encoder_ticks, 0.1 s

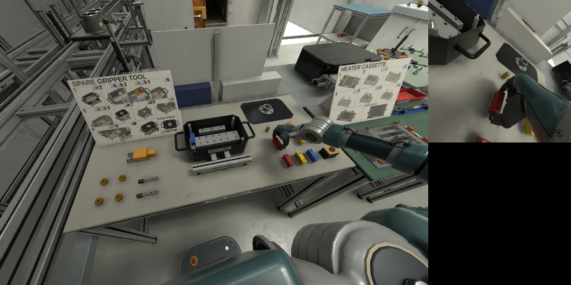R joints 96 96 -120 110 60 -34 33, 439 -441 877, 0 1 -100, 100 -7 0, 33, tips 15 13 124, 15 78 125, 6 43 69, -10 41 61, -21 40 55. Torso joints 708. Base. Head -17 52. Camera 123 -28 1422, 59 -18 -79, -29 -96 0
3140,3142,688,3295,2733,1659,2428,33,15,13,124,15,78,125,6,43,69,-10,41,61,-21,40,55,708,0,0,2048,1856,2640

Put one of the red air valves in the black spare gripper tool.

3170,3163,708,3314,2768,1612,2391,18,16,33,121,17,58,121,6,43,66,-10,41,59,-21,40,53,708,0,0,2048,1856,2640
